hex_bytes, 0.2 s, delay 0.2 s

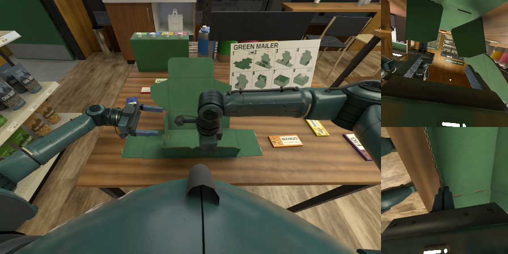R 49 449 272, 0 100 1, -1 -1 100, 3. L -123 400 365, 99 14 0, 0 0 100, 107. Base. Head 3 50. Camera 517, 0 77 64, 100 0 0

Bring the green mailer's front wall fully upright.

800800800800800800FFF8687DF8188008008001D3800800800800800
